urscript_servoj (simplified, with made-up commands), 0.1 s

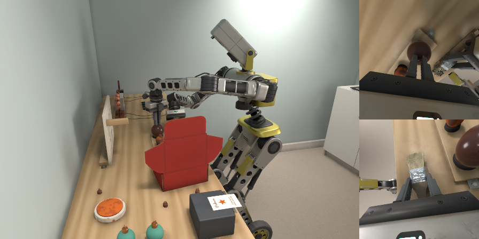R joints 38 28 -41 104 -105 77 -37, 434 -15 24, 4 70 -71, 100 -6 0, 37. L joints 101 1 -108 50 -70 84 -21, 556 14 97, 0 0 -100, -92 -38 0, 11. Torso joints 344. Base. Camera 759 1218 585, -25 -90 -36, -96 27 -1
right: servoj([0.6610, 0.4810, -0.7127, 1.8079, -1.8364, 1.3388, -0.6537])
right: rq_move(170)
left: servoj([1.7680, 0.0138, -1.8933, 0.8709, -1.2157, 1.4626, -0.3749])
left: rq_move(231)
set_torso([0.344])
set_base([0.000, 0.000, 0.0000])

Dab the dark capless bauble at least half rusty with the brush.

right: servoj([0.6692, 0.4815, -0.7106, 1.8135, -1.8322, 1.3461, -0.6442])
right: rq_move(193)
left: servoj([1.7719, 0.0127, -1.8905, 0.8670, -1.2117, 1.4703, -0.3776])
left: rq_move(255)
set_base([0.000, 0.000, 0.0004])
